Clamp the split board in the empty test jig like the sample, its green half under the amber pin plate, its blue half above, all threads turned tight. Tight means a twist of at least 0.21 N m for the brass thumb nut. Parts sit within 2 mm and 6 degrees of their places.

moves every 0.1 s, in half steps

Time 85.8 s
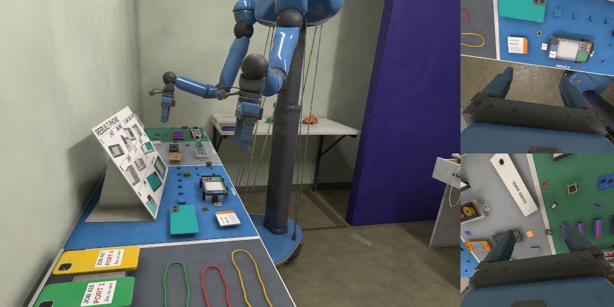C517 R417579646489599487490512599094e494538689 L514558463488599493486505599094e547513542

hold
R503498501499506498500 L503498505498498505500
R507496501496516497460 L506494512495494512500
R512494501493528495460 L511490521490488521500
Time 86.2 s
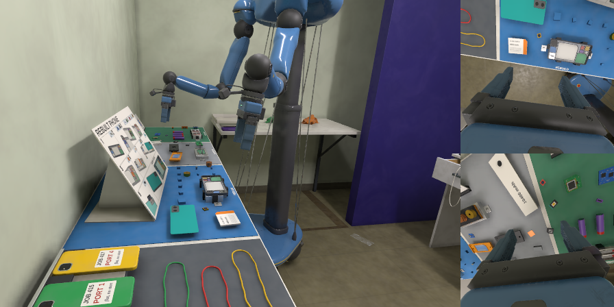C517 R418579646489598486499514599083e494538689 L514558465482598490482507598094e548516544

R516492501491540491460 L516486530488484529500
R519490501489548488500 L520482539486482534500
R521492501486554487500 L522478543485480541500
R521492501488556486500 L521478545487480545500
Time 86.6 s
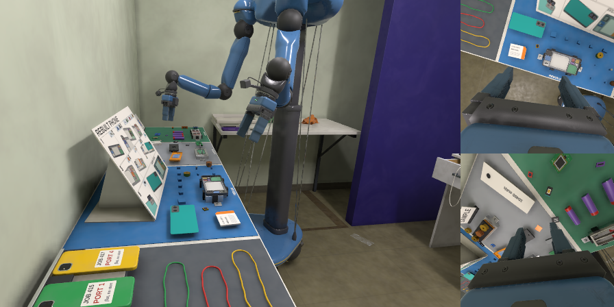C517 R422577646492598481537521590051e497539691 L519553473458587476465509593094e558529558

R522490500489556483500 L521478545488480547500
R520490499489556483500 L521478541491482543500
R520492499489556483500 L518480534492486536500
R520490499488556481500 L513484525494490528500
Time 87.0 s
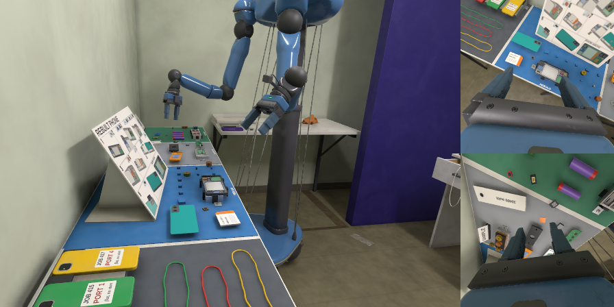C517 R427575646495597475574521564051e500540692 L523549482438569464452503588094e566538575

R521490501490554480500 L509490518497494520500
R521490501492554480500 L505494509499498512500
R521490498491554478500 L502500504500500504500
R521490498491554478500 L500500500
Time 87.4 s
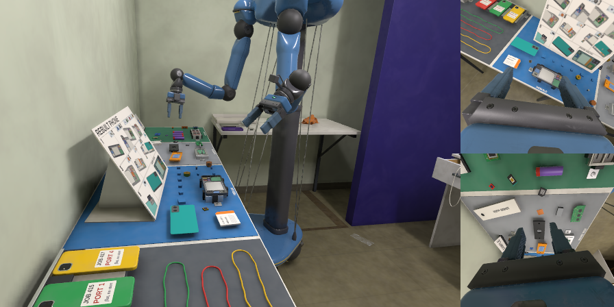C517 R432573646498595469596510526051e502540694 L524548484433564462451500587094e567539580

R521490501491554478500
R521490501492554477500
R521490501494554476500
R521490501493554474500
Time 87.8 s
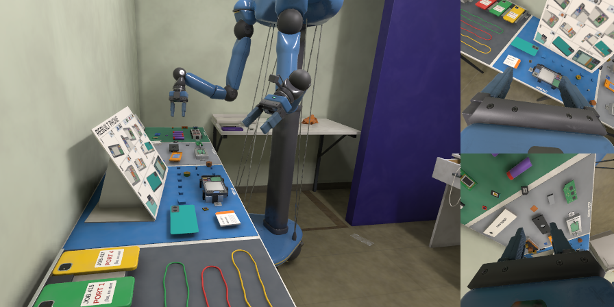C517 R435571646501593464599496490051e505541696 L524548484433564462451500587094e567539580

R522490500493554474500
R521490498493552474500
R520490499492552472500
R521490501494552471500
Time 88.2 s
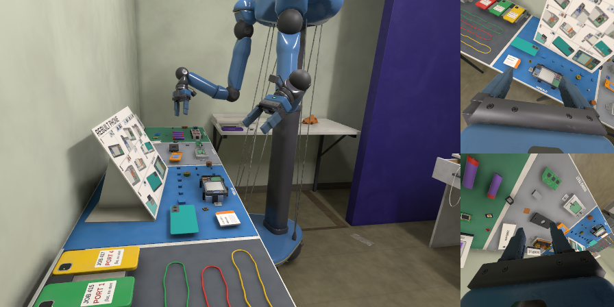C517 R441568646504590457581472448051e509542697 L524548484433564462451500587094e567539580

R521490501496552471500
R521490501496550471500
R521490501495550469500
R521490501497550468500
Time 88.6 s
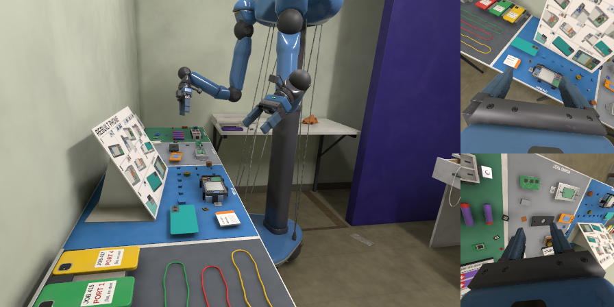C517 R445566646507588452547455424051e512542699 L524548484433564462451500587094e567539580

R521490501497550468500
R522490500497550468500
R522490500497550468500
R520490499498548465500
